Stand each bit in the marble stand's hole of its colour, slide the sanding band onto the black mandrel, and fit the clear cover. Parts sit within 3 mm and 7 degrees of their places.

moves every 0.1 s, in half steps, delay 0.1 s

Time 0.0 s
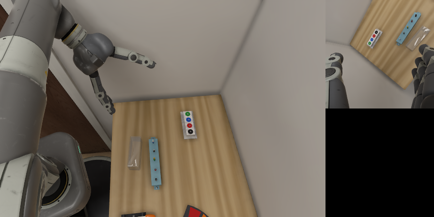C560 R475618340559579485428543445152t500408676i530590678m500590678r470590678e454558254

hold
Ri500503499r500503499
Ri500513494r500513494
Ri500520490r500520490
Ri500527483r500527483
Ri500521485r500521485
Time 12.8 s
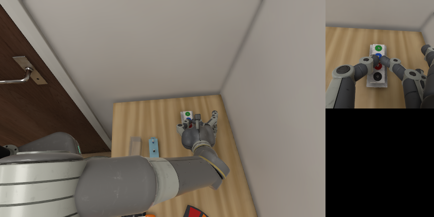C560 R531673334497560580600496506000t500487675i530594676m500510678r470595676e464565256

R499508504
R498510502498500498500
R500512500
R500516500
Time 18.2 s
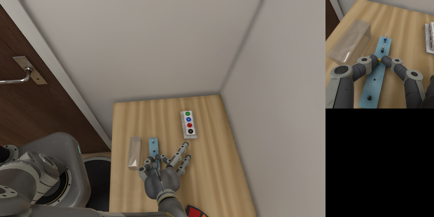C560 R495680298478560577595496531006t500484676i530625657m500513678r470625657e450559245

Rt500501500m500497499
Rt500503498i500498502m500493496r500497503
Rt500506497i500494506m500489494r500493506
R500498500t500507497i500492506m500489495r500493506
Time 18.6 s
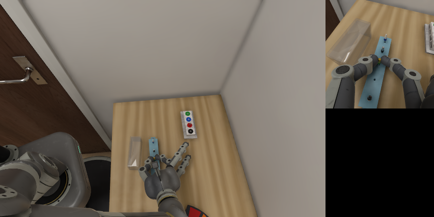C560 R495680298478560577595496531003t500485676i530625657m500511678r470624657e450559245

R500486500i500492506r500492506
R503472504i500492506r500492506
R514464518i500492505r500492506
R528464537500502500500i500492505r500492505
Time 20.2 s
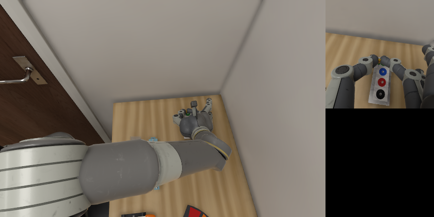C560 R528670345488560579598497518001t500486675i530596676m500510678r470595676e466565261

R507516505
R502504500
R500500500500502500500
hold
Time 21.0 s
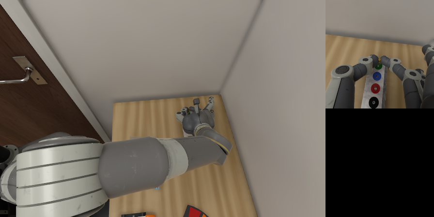C560 R530673349489560579599497516001t500486675i530596676m500510678r470595676e469567262

R501504504
R500506502
R500512500
R500516500
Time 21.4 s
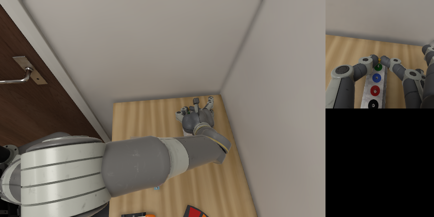C560 R530675350489560579599497516001t500486675i530596676m500510678r470595676e470568262

R500518500
R500516500
R500510500
hold
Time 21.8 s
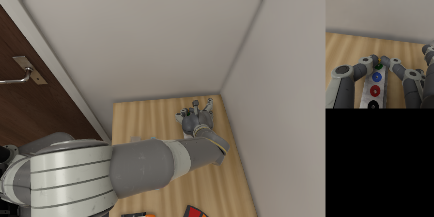C560 R530678349489560579599497516001t500486675i530596676m500510677r470595676e472570262

R498502500
hold
hold
Rt500505498i500499500m500492497
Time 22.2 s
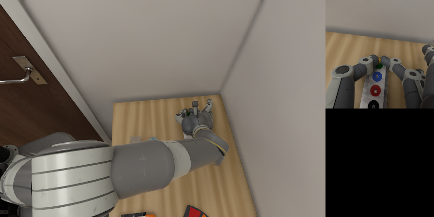C560 R530678349489560579599496516001t500486675i530596676m500510678r470595676e473570262

Rt500502499m500497499
Rt500499500i500501500m500501500
Rt500498500i500501500m500502500
Rt500496500m500503500
Rt500495500m500504500
Rt500494500i500514492m500506500r500514493
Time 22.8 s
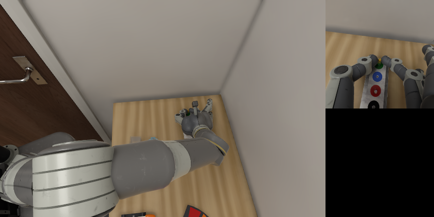C560 R530679349489560579599497516007t500483675i530596676m500513678r470595676e473570262

Rt500496500i500517490m500505500r500520489
Ri500516490m500504500r500520488
Ri500515489r500515489
Rt500500501i500512490r500510492
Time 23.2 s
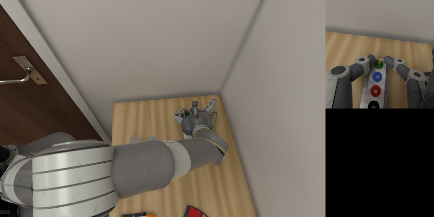C560 R530679349489560579599497516017t500479675i530613666m500519678r470615665e473570262

Rt500500501i500509493r500507494
R500496500i500505496
R497480494
R489462486
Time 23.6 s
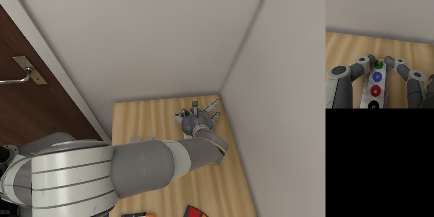C560 R530678349489560579599497516018t500478676i530624657m500520678r470623658e472570262

R469456463500494500500r500501499
R449460438500486500500
R441472424500482500500
R436482419500480502500
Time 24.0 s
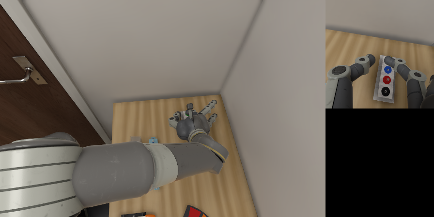C560 R522669339485561578597496522018t500478676i530624657m500520678r470624657e464563260

R433492417500476502500
R433500415500474502500
R433510417500476502500
R436520419500478502500
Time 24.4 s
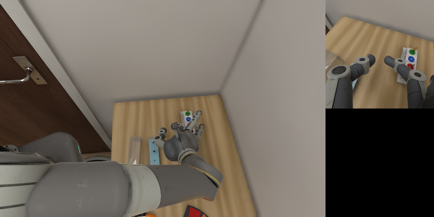C560 R507668321472561575593496538018t500478676i530624657m500520678r470624657e455559255

R442536430500482502500
R455548444500486502500
R474548468
R491538487
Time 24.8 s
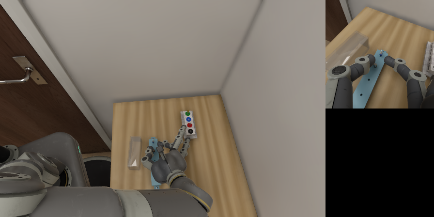C560 R495676307464560572588496548018t500478676i530624657m500520678r470624657e454560249

R498522498
hold
hold
hold
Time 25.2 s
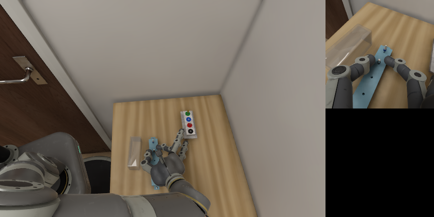C560 R495680306463560571588496548018t500478676i530624657m500520678r470624657e457563247

Rt500505500m500496500
Rm500495500
Rt500506500
Rt500506500m500495500
Rt500506500m500495500
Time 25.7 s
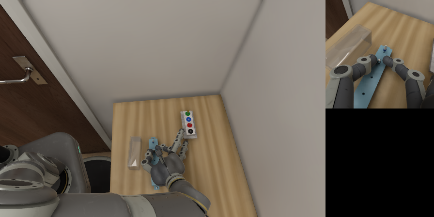C560 R495680306463560571588496548009t500483676i530624657m500516678r470624657e457563247

Rt500506500m500495500
Rt500501500m500499500
Rt500503498i500498501m500494497r500498502
Rt500506497i500493506m500490495r500493506
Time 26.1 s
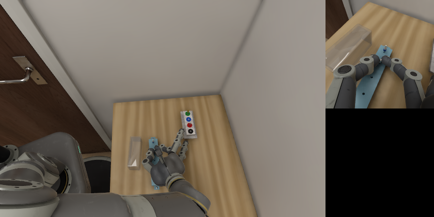C560 R495680306464560571588496548003t500487677i530624657m500513679r470624657e457563247

Rt500508496i500492506m500488494r500493506
R500496500i500492506m500489496r500492506
R500484500i500492506m500489496r500492506
R504470501i500492505r500492506
